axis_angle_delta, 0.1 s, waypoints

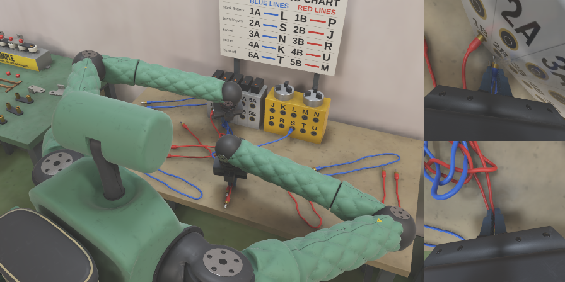R 566 81 23, 23 12 -97, 44 -90 0, 5. L 820 300 39, 30 33 -90, 75 -66 0, 12. Base. Camera -256 -527 1076, 58 49 -65, 62 -78 -3

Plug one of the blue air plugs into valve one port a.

right position: 0.7 1.0 0.1; rotation: -0.60 0.67 0.43 0.4; gripper: 0.0
left position: -2.0 1.0 5.4; rotation: 0.21 -0.25 -0.95 7.7; gripper: 0.0
base: 0.0 0.0 0.0
